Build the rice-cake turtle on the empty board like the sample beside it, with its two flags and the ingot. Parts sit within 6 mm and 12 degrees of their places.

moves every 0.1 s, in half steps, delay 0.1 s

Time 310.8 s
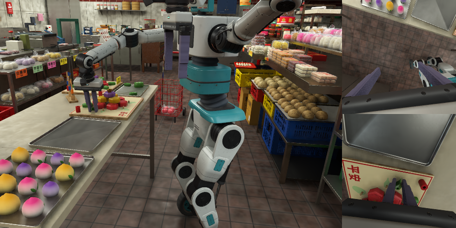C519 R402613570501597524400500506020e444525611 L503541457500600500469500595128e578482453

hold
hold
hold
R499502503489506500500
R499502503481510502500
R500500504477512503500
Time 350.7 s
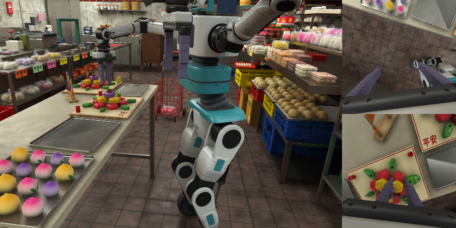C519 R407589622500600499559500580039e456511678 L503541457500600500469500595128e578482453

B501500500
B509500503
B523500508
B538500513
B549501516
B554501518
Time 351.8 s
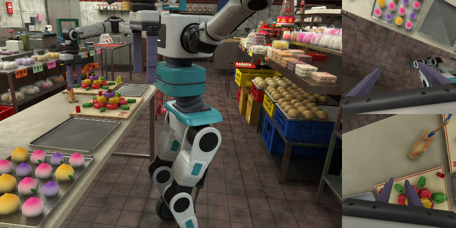C519 R369590596500600500552500585039e413511656 L479541440500600500461500592128e554482443

hold
hold
hold
hold
hold
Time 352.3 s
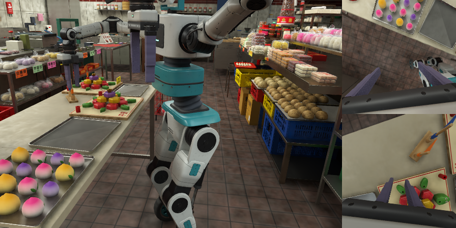C519 R369589596500600499552500585039e414511657 L480541441500600500461500592128e554482443

hold
R496474510506476499489
R490450522513450501500
R484448533515436500500
R480462541516432497500
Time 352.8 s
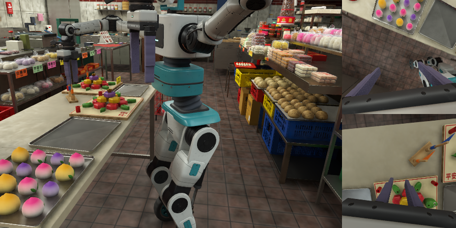C519 R367581601499600507524494597028e414509656 L480541441500600500461500592128e554482443

R478472546517430495500
R478478544517430493500
R479482544516432491500
R482486540515436489500e500486496
R487492525510460493500e500486496
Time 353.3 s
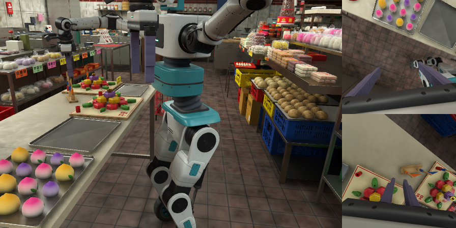C519 R362575613497598520461481590028e414506655 L480541441500600500461500592128e554482443

Re498496496
R500500500502498499500
hold
R500500500
R499500503500496500500
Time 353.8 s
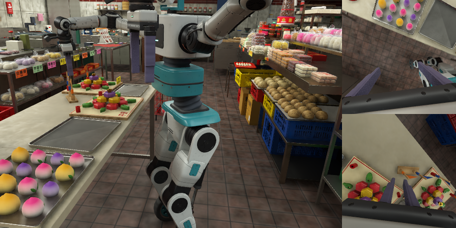C519 R361575613497598522455479587028e413506654 L480541441500600500461500592128e554482443

R493504514498472494500
R486506528495446489500
R482508534492434486500
R482508534492432486500
R481508532493430488500
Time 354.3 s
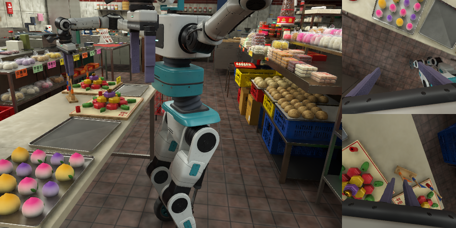C519 R357576620498599516419489558028e416508659 L480541441500600500461500592128e554482443

R482510534493430490500
R482510534493430490500
R480508535492430492500
R480508535492430492500
R479508537493430494500
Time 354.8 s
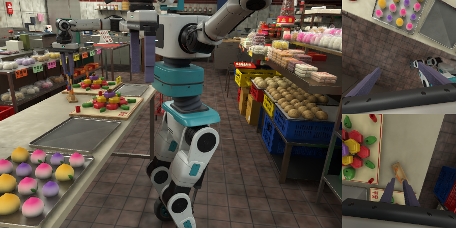C519 R352579630499600508400499497028e418510663 L480541441500600500461500592128e554482443

R477510542491430495500e505502507
R476510545492430497500
R475508543493436499500
R478506540495444498500
R487502525497466499500
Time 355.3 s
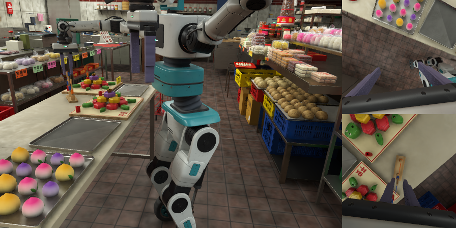C519 R346581641500600500420500441028e418512663 L480541441500600500461500592128e554482443

R495502509
hold
hold
R503506501
R505516502500502500500
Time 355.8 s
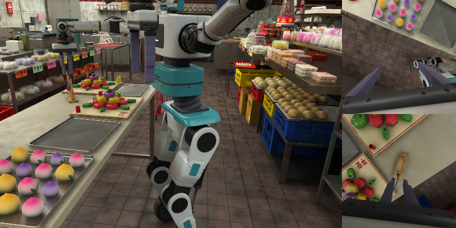C519 R345582642500600500423500437028e418512663 L480541441500600500461500592128e554482443

R505540502
R503566501
R500580500
R500580500
R500566500
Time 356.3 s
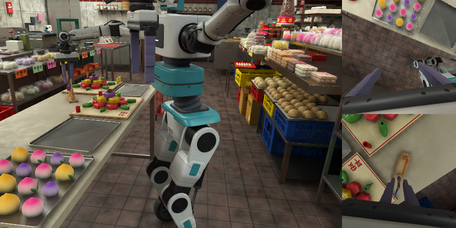C519 R346599643500600500422500437028e417518662 L480541441500600500461500592128e554482443

R500548500501500502500
R498526501
hold
R500500500
hold
R500500500500500500495
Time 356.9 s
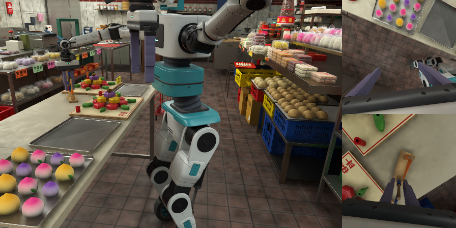C519 R346605643500600500422500437028e417521662 L480541441500600500461500592128e554482443

hold
hold
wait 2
R500500500500500500495
hold
R500500500500500500495
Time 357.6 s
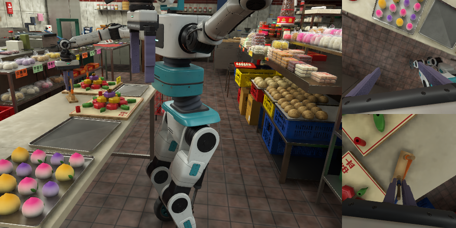C519 R346605643500600500422500437018e417521662 L480541441500600500461500592128e554482443

hold
R500500500500500500496
hold
R500500500500500500496
R500494500
R500470500500500500505
R500440500
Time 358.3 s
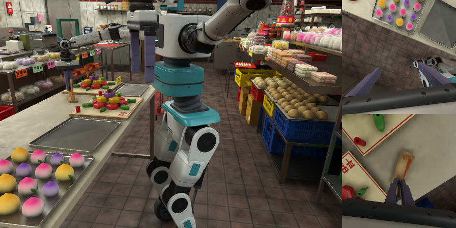C519 R346604643500600500422500437013e417520662 L479541441500600500461500592128e554482443

R501408497500504500500e505464507
R502388495500510500500e504454505
R507376486501514497500e507458501
R514376477501518497500e503462497
R521384456499520498500e501460493
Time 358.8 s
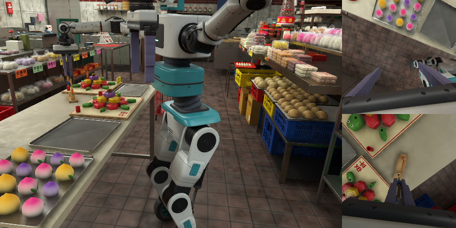C519 R347576640499600500417500444013e419509664 L480541441500600500461500592128e554482443

R532400437500520500500e499464492
R545438411502522499500
R555480394499524498500
R554518388499524498500
R554544388497524499500
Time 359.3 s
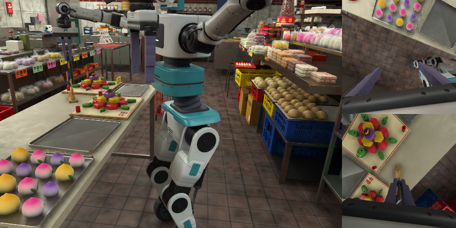C519 R358559619499600501407499462013e418504661 L480541441500600500461500592128e554482443

R554558392497524499500
R553564395497524499500e478508468
R553566395497522499500e474506459
R551564396497522499500e471510452
R550564403497520499500e471512447
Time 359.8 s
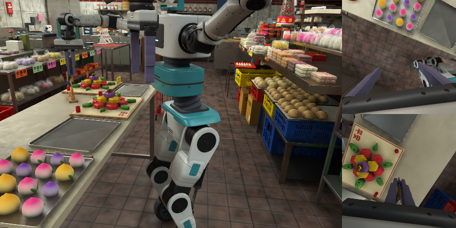C519 R373575590500600501401500483013e412506651 L480541441500600500461500592128e554482443

R545564411498516501500e474512444
R535562429498512501500
R526558448497510499500
R514548472497506499500
R505540491
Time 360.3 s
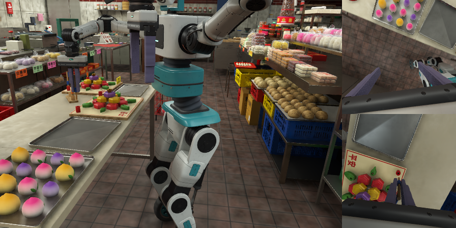C519 R383592570500600500400500496013e406511640 L480541441500600500461500592128e554482443

R500522500500502500500
hold
R500500500
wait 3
R499502498
R499504498
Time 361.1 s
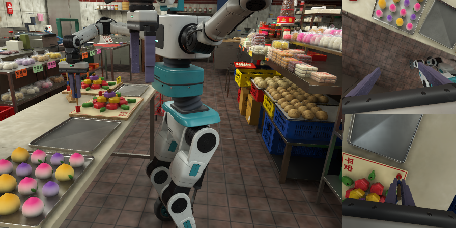C519 R383596570500600500400500497013e406512639 L480541441500600500461500592128e554482443

R499510498
R500516500
R500524500
R500528500
R500528500
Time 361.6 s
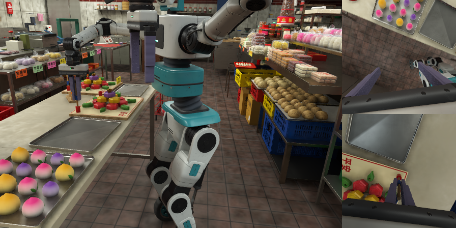C519 R383600569500600500400500497013e406515638 L480541441500600500461500592128e554482443

R500524500
R500514500
hold
hold
hold
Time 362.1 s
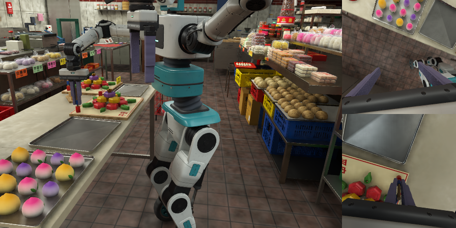C519 R383604569500600500400500497013e405516638 L480541441500600500461500592128e554482443

R500500500500500500515
hold
hold
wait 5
R500472500
R500442500
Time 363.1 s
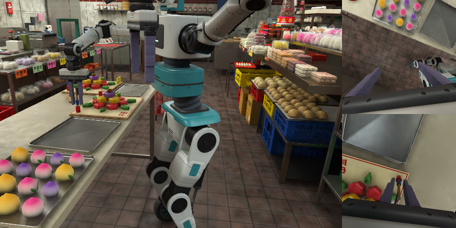C519 R383604569500600500400500497028e406515638 L480541441500600500461500592128e554482443

R500416500
R498400501500498500500
R497386503500492500500e509446505
R496382510502486499500
R484390533502478499500
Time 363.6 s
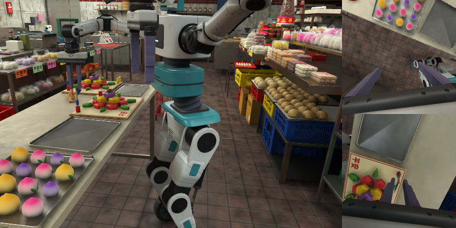C519 R382578570500600500400500493028e408503641 L479541441500600500461500592128e554482443

R470410558500472500500
R457452583500470500500
R452496601502468499500
R449528606502466499500
R448546603500464500500
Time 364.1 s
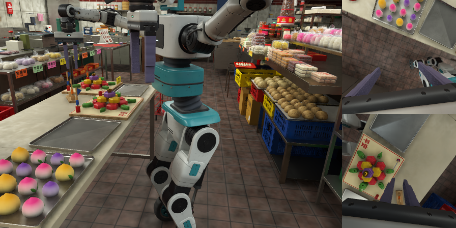C519 R372564590500600500406500466028e414504655 L480541441500600500461500592128e554482443

R451554599500466500500e523524544
R452552596501470502500
R456546586503474501500
R462540575503480501500
R471532560500486500500
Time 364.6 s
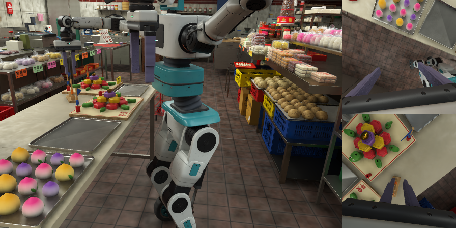C519 R360577616500600500419500441028e418510663 L480541441500600500461500592128e554482443

R478524546500490500500
R487514525501494502500
hold
hold
hold
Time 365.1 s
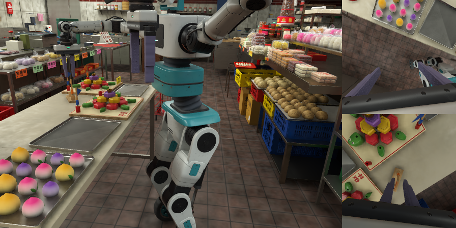C519 R356581624500600500423500436028e419512664 L480541441500600500461500592128e554482443

R501506502500508500500
R501516506500514500500
R502542506500512500500
R501566502
R500580500
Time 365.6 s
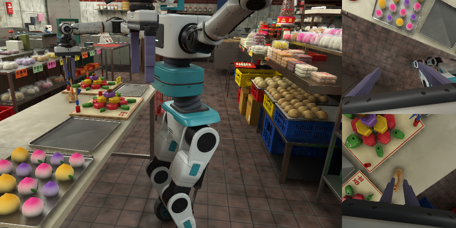C519 R356588625500600500418500442028e419515665 L480541441500600500461500592128e554482443

R499580498
R499566498e492516492
R500548500e493508494
R500526500
hold
